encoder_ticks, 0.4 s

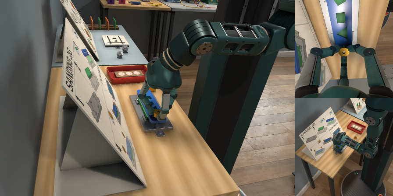R joints 74 -10 103 -26 -62 -136, 120 -297 55, 0 0 -100, 37 93 0, 21, tips 0 -20 151, 17 10 151, -15 9 150. Torso joints 835. Base. Camera 673 -388 432, -86 8 -51, 5 100 9
2893,1936,3219,1751,1342,496,21,0,-20,151,17,10,151,-15,9,150,835,0,0,2048

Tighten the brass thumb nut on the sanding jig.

2832,2036,3119,1594,981,1018,23,0,12,130,-23,-13,115,21,-12,117,835,0,0,2048
